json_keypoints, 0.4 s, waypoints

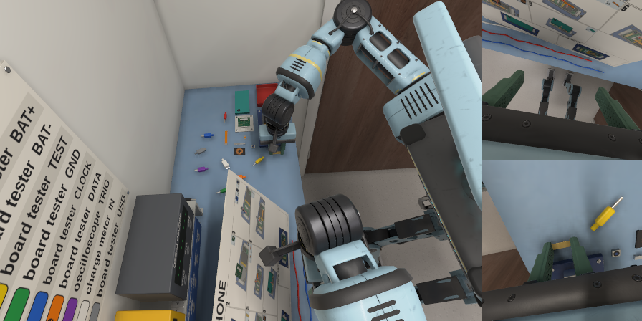R 470 -335 17, 0 -1 -100, 100 -4 0, 27. L 461 77 217, 0 0 -100, 0 -100 0, 110. Base. Camera 555 204 796, 5 -55 -83, -99 5 -9
{"right": {"points": [470.6, -333.8, 137.1, 446.6, -333.5, 17.2, 493.6, -335.5, 17.0]}, "left": {"points": [460.8, 77.3, 336.5, 460.8, 12.4, 216.5, 460.8, 142.4, 216.6]}, "base": [0.0, 0.0, 0.000]}

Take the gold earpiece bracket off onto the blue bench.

{"right": {"points": [470.1, -334.2, 132.1, 460.0, -334.1, 12.1, 480.0, -335.0, 12.1]}, "left": {"points": [460.4, 77.3, 336.7, 460.5, 12.3, 216.7, 460.5, 142.3, 216.7]}, "base": [-0.3, -0.1, -0.001]}
